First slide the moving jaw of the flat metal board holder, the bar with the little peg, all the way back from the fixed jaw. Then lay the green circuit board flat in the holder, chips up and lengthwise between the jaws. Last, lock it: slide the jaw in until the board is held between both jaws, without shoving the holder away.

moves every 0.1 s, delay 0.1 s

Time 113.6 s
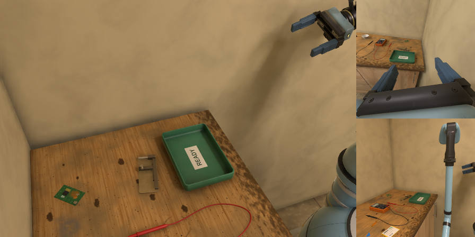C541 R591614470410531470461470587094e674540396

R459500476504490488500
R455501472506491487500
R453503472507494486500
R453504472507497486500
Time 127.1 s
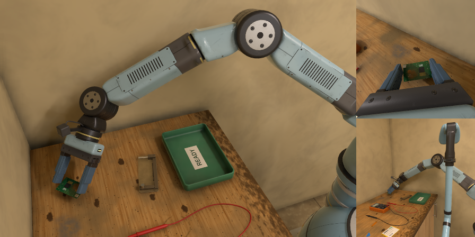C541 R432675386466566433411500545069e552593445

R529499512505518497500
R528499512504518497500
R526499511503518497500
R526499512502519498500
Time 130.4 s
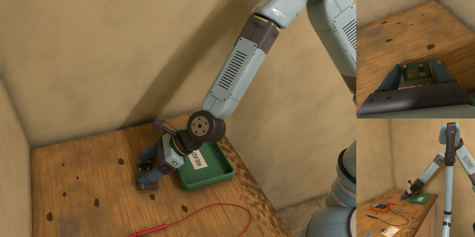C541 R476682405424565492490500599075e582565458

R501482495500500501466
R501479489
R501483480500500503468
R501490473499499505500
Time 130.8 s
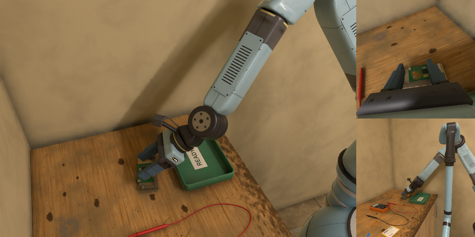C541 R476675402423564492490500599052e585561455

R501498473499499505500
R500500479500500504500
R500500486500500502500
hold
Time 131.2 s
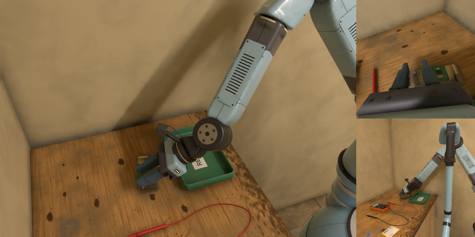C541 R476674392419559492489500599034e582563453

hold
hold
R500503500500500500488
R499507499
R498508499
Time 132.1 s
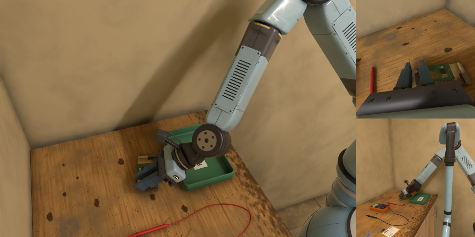C541 R476678391419558491489500599022e578566454

R500499500
hold
R500500500
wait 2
R500503500
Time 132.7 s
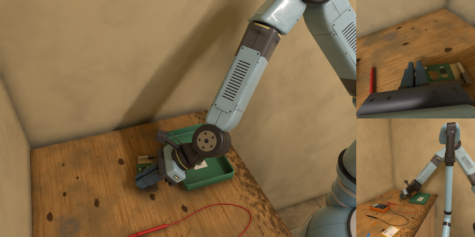C541 R476678391419558491489500599008e578566454

R500505501e496503500
R500506506500500500500e498503503
R499506512
R498506516
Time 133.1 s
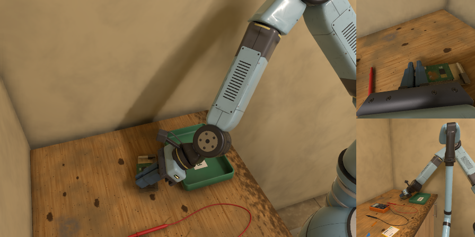C541 R475678393418557491489500599008e578567454

R498506516
R498506514
R499506510
hold
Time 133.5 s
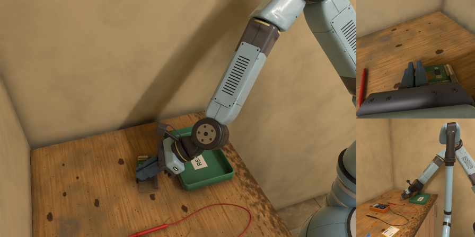C541 R475678398418557491489500599008e580567458

R500505504500501498518
R500504502
R499500501501500499500
R500496498
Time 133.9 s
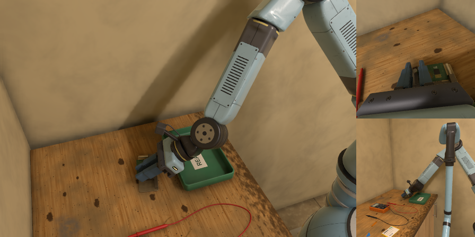C541 R475680399419558491489501599024e579567459

hold
hold
hold
hold
R501492500500500500527
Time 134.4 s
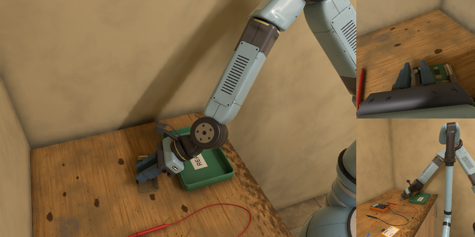C541 R475679399419558491489500599026e580566458

R502484500500500500540
R506475500500500500540
R511471501500500500540
R519470501500500500540
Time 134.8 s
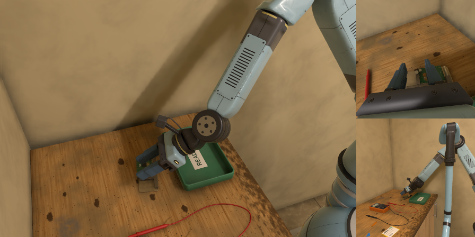C541 R476672399419558491489500599050e585562456

R522475502500500500539
R520481502
R515487502
R509493500
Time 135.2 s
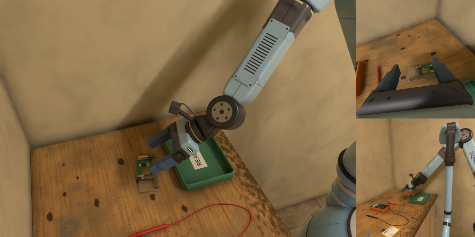C541 R485662400419558491489500599086e598553452

hold
hold
hold
hold
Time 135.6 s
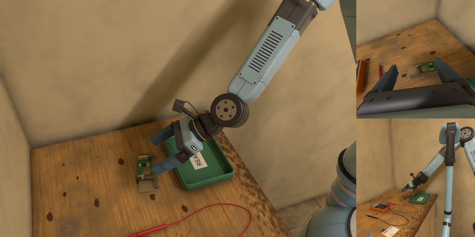C541 R486662400419558491489500599094e600551452

hold
hold
hold
hold
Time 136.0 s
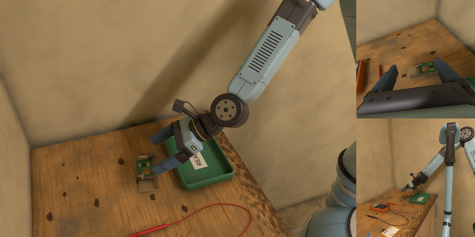C541 R486662400419558491489500599094e600551452

done
